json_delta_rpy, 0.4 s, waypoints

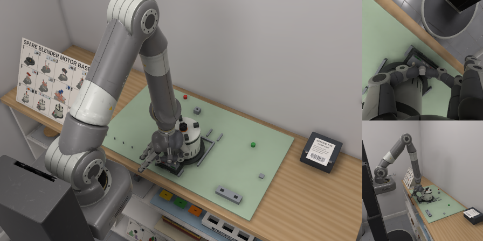R 409 -68 53, 0 0 -100, -50 87 0, 12, tips 0 -19 156, 30 108 170, 0 16 158, -30 102 174. Base. Camera -338 -505 1197, 61 31 -73, 43 -90 -2

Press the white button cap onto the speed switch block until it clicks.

{"arm": {"position": {"x": -1.0, "y": -0.4, "z": 8.1}, "rotation": {"roll": 0.0, "pitch": 0.1, "yaw": 0.0}, "grip": 0.13, "thumb": {"thumb_x": 0.0, "thumb_y": -4.8, "thumb_z": 0.1}, "index": {"index_x": 0.0, "index_y": -0.3, "index_z": 0.2}, "middle": {"middle_x": 0.0, "middle_y": 4.1, "middle_z": 0.1}, "ring": {"ring_x": 0.0, "ring_y": 0.7, "ring_z": -0.9}}}
